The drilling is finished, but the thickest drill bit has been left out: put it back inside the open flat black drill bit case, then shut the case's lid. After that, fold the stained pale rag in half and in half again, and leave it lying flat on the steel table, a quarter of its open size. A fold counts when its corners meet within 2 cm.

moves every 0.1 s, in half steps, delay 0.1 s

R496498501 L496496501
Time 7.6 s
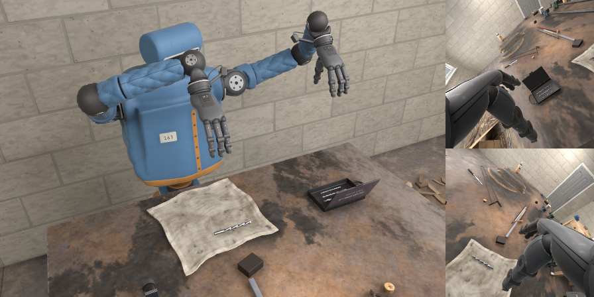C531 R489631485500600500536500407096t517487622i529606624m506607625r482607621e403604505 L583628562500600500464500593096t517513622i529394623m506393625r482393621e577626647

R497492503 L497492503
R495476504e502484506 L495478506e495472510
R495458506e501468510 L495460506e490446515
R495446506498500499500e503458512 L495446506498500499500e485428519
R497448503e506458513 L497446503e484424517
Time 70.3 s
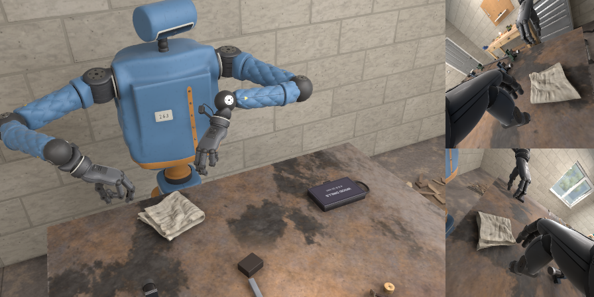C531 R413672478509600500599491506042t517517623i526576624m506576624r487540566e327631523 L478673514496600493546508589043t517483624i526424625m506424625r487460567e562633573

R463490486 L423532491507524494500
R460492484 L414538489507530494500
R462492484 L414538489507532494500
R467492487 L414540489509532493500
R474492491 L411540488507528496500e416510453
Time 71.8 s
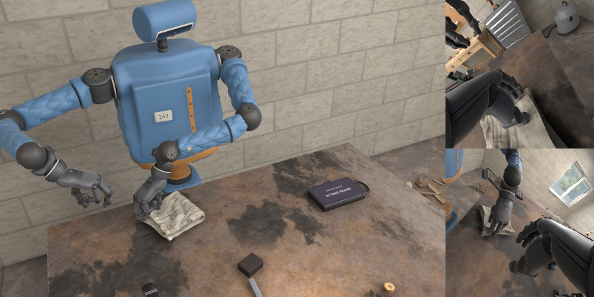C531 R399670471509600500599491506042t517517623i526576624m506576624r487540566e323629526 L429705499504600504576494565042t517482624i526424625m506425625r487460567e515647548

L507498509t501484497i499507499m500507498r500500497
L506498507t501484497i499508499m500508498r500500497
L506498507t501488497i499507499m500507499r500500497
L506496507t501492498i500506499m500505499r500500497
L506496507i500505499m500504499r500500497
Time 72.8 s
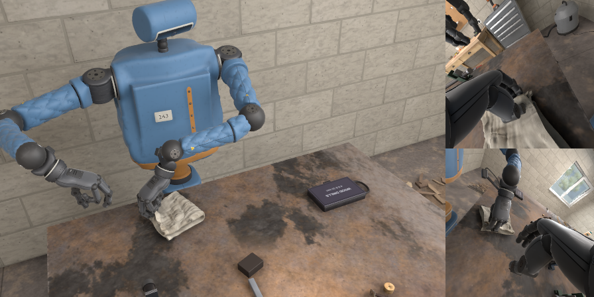C531 R399670471509600500599491506042t517517623i526576624m506576624r487540566e323629526 L432705502504600504576495565008t517462620i525437623m506438623r487460559e518647549

L506498507t501494499i500505499m500504499r500499499
L506496507t501493498i500506498m500504499r500499499
L506496507m500504499r500499499
L504498507t501493498i499506499r500499499
L504498505m500504499
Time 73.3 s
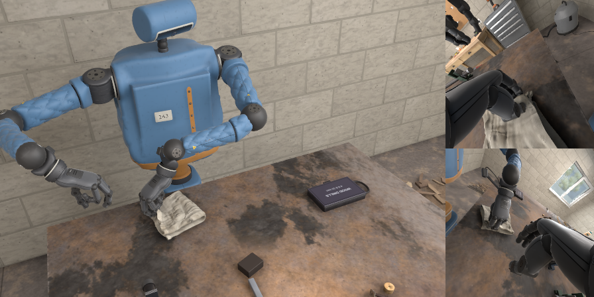C531 R399670471509600500599491506042t517517623i526576624m506576624r487540566e323629526 L433705503504600504576495565005t518461621i525438624m506440623r487458557e520647550

Lt501492498m500504499
Lt501491497i499507498m500505499
L501496504
L501490504m500505498
L501484502t501490497i499507498m500505498
hold
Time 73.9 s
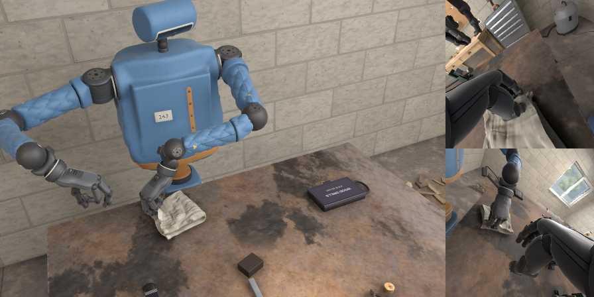C531 R399670471509600500599491506042t517517623i526576624m506576624r487540566e323629526 L434704503504600504576495565004t517461622i525439624m506441624r486457556e521647550

L501494504m500505498
Li499508498
Lm500506498
Lt501490496
L501496502t501491497m500505498r500500501
L500496500t500498499i500503499m500501499r500501504
L498496499t500506501i500498500m500496501r500500507
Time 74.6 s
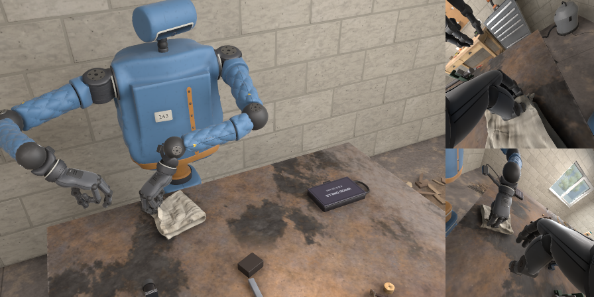C531 R399670471509600500599491506042t517517623i526576624m506576624r487540566e323629526 L434703503504600504576495565004t517461622i525439625m506442624r486457556e521646550

L498496499t499509501i500497500m500494501r500502508
L498494499t500509501i500497500m500494501r500502507
L496494501t500506501i500498500m500497500r500501504
L496496501t500502500
hold
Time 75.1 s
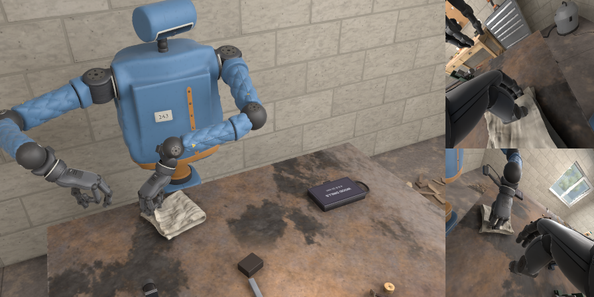C531 R399670471509600500599491506042t517517623i526576624m506576624r487540566e323629526 L433702502504600504576495565018t517471623i525436625m506436625r487460567e520646549

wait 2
Lt500498500i500503500m500502500
L501496502i500502500m500501500
Lt501493499i500504499m500503499r500500498
L499494502t500497500i500505500m500504500r500501500
Lt500497500m500504500r500501500
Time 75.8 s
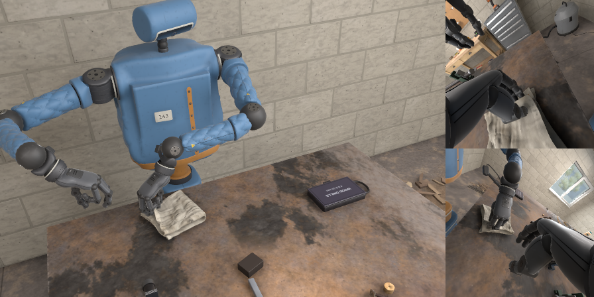C531 R399670471509600500599491506042t517517623i526576624m506576624r487540566e323629526 L432702502504600504576495565014t517468623i525438625m506437624r487459567e519646549

L500496500t499498501i500504501m500504501r500500501
Lt500497501i499506500m500505501
L501496502t500496500i499506499m500505500
Lt500495500i499507499m500506500
Lt500494499i499506499m500506499
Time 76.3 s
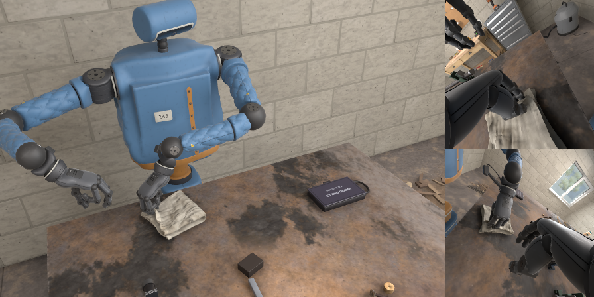C531 R399670471509600500599491506042t517517623i526576624m506576624r487540566e323629526 L432702501504600504576495565002t517464624i524446625m506444625r487460567e519646549

Lm500506500
Lt500495499i500503499m500502499
Lt501488497i499507498m500504498r500500498
Lt502482494i499510497m500507496r500500497
Lt502480493i499512496m500509495r500500497
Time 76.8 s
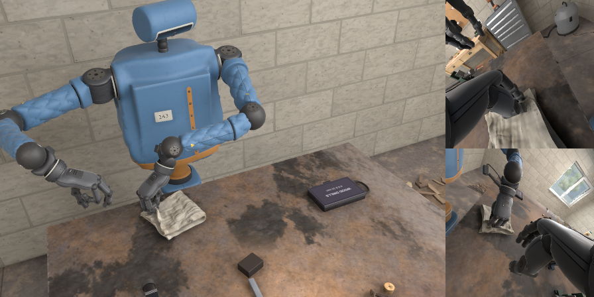C531 R399670471509600500599491506042t517517623i526576624m506576624r487540566e323629526 L432702501504600504576495565000t516463625i524447626m506448625r487460567e519646549

L501496502t502480493r500500497
L496494499r500500497
L491492496r500500497
L488492493r500500497
L488494493r500500497
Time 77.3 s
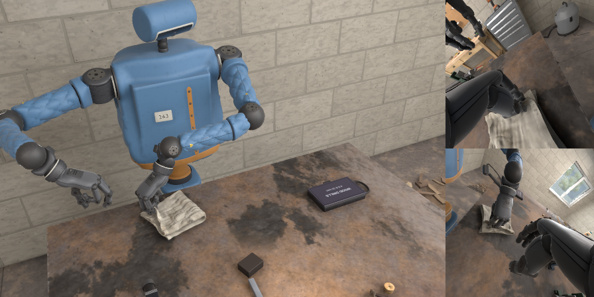C531 R399670471509600500599491506042t517517623i526576624m506576624r487540566e323629526 L431701501504600504576495565000t516463625i524448625m506449625r487460561e517645549

L488496493
L488498493r500499498
L488502493
L490502495r500499499
L496500499r500499499
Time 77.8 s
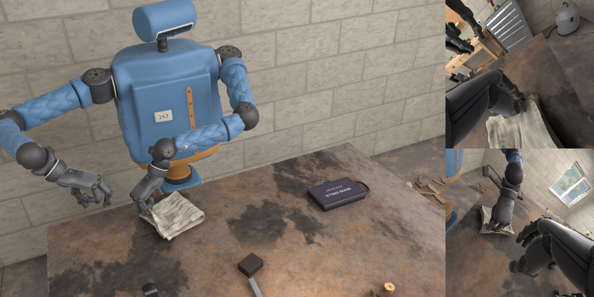C531 R399670471509600500599491506042t517517623i526576624m506576624r487540566e323629526 L427701498504600504576495565000t516463625i524448625m506449625r487459558e513645548

L499498502r500499499
Lr500499499
hold
L501498502m500508496
L498498501t501490496i500502499m500500498r500501502
L493498498t501506499i501488501m500486500r500501505
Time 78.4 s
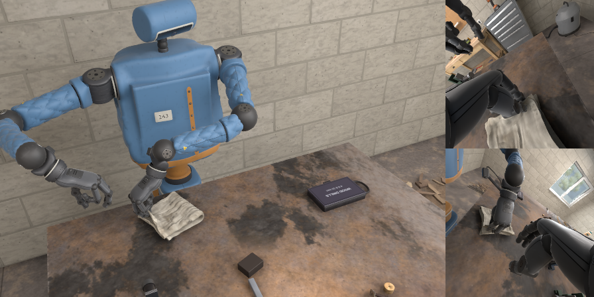C531 R399670471509600500599491506042t517517623i526576624m506576624r487540566e323629526 L426702497504600504576495565000t516463625i524448625m506449625r486457557e511646548

L493496498t500516499i501485499m500480500r500502509
L493496498t500519500i502481500m500480500r500501508
L493498498t500513500i501487499m500489500
L493498498t500505500r500500502
L493498498
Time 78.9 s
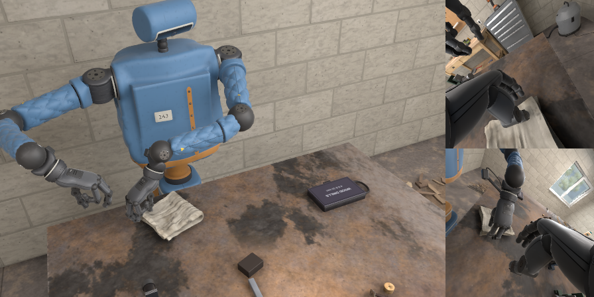C531 R399670471509600500599491506042t517517623i526576624m506576624r487540566e323629526 L424702496504600504576495565036t517480624i526428625m506427625r487459566e509646547

L494494495
L495478497t500499500
L496462499
L496450501
L501444502
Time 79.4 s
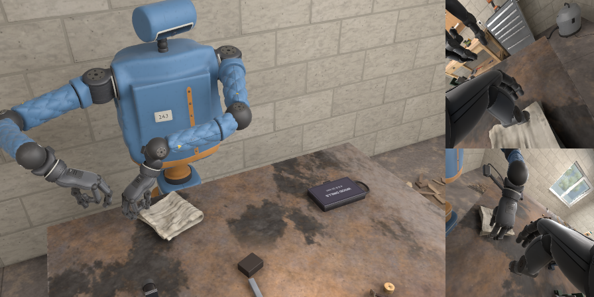C531 R399670471509600500599491506042t517517623i526576624m506576624r487540566e323629526 L422697494504600504576495565036t517479624i526427625m506427625r487460567e507644547

L515436508498492501500
L535434515497484503500
L559442525497480503500e568472505
L578454532495476504500
L585468536495472504500
